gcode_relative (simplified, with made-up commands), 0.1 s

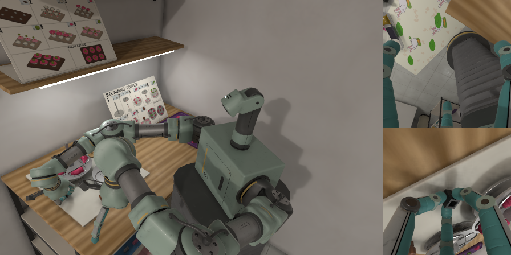R 611 -326 851, -15 -40 -91, -31 -85 42, 15, tips 0 -10 147, 16 8 149, -16 9 149. L 450 50 1105, 0 0 -100, 0 -100 0, 142, tips 0 82 147, 71 -41 147, -71 -41 147. Base. Camera 522 495 1721, -43 -72 -55, -89 43 13

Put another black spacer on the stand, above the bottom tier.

T1 G91 G1 X-0.9 Y-2.8 Z12.8 A0.0 B0.1 C0.8 S0.2
